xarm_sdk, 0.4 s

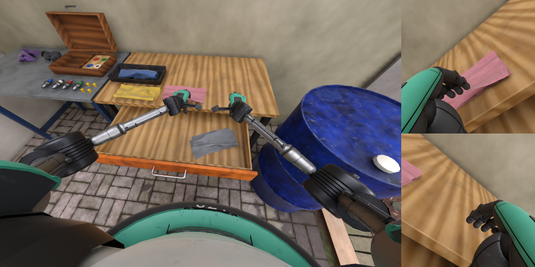R 636 -87 847, 39 -1 -92, 92 1 39, 79, tips 15 0 124, 21 94 125, 4 94 125, -13 94 122, -27 93 108. L 630 152 846, 35 -1 -94, -94 1 -35, 79, tips 15 0 124, 21 -94 125, 4 -93 125, -13 -95 122, -27 -96 107. Base. Head 7 53. Camera 96 9 1365, 56 7 -83, 12 -99 -1
right.set_servo_cartesian([635.5, -87.2, 847.3, 157.2, 0.7, 90.2])
right.set_gripper_position(698)
right.move_thumb(14.7, -0.1, 124.1)
right.move_index(21.0, 93.6, 125.3)
right.move_middle(3.7, 93.8, 125.2)
right.move_ring(-13.0, 94.2, 121.8)
right.move_little(-27.2, 93.3, 107.7)
left.set_servo_cartesian([630.0, 151.9, 845.5, -159.6, -0.1, -90.6])
left.set_gripper_position(696)
left.move_thumb(14.6, 0.1, 124.4)
left.move_index(21.0, -93.6, 125.4)
left.move_middle(4.1, -93.4, 124.8)
left.move_ring(-12.6, -94.6, 121.9)
left.move_little(-27.5, -95.6, 106.8)
base.move(0.0, 0.0, 0.0)
head.move(6.9, 52.8)

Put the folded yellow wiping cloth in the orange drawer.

right.set_servo_cartesian([668.2, -67.1, 846.4, 157.2, 0.7, 90.2])
right.set_gripper_position(700)
right.move_thumb(14.7, -0.3, 124.1)
right.move_index(20.9, 93.8, 125.3)
right.move_middle(3.8, 94.0, 125.2)
right.move_ring(-12.9, 94.4, 121.8)
right.move_little(-27.6, 95.2, 106.8)
left.set_servo_cartesian([670.1, 150.5, 846.1, -158.6, -0.1, -90.6])
left.move_thumb(14.7, 0.0, 124.4)
left.move_index(20.9, -93.5, 125.3)
left.move_middle(4.1, -93.6, 124.8)
left.move_ring(-12.5, -94.1, 121.8)
left.move_little(-27.3, -95.3, 107.3)
